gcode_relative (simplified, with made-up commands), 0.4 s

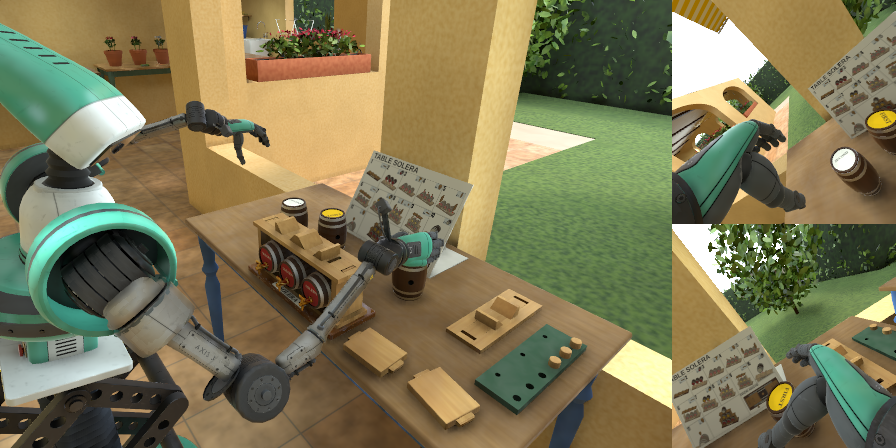R 710 -225 214, 55 75 -38, 82 -58 4, 96, tips 15 -18 119, 21 111 121, 4 112 122, -13 113 118, -29 111 98. L 601 327 315, 42 13 -90, -90 -6 -43, 81, tips 15 1 125, 21 -95 126, 4 -95 126, -13 -95 122, -27 -95 107. Base. Camera -24 -837 712, 57 69 -44, 78 -63 2

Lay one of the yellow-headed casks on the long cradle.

T1 G91 G1 X38.5 Y10.5 Z-17.6 A2.4 B0.4 C1.1 S96.0
T2 G91 G1 X0.0 Y0.0 Z0.0 A0.0 B0.0 C0.0 S80.9
